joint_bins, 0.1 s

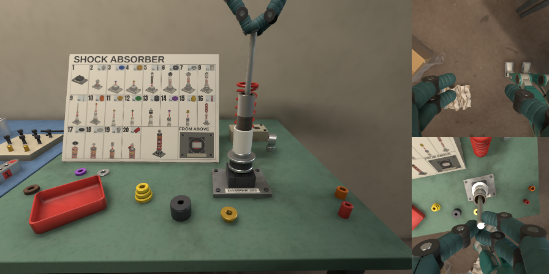R joints 101 102 -72 119 -68 95 5, 355 -361 313, 0 0 -100, -81 -59 0, 0, tips 0 -9 145, 12 9 146, -12 0 143. L joints 69 119 -50 114 -65 90 -71, 316 464 308, 0 0 -100, 0 -100 0, 60, tips 0 39 145, 12 -38 146, -12 -38 146. Torso joints 472. Base. Head -46 25. Camera 172 -66 277, 63 -65 -42, -72 -70 0

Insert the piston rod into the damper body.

127 128 127 129 127 126 128 0 128 128 128 128 128 128 128 128 128 128 128 128 128 128 128 128 121 128 128 128 128 128 128 128 128 128 128 128 128 128 128 128
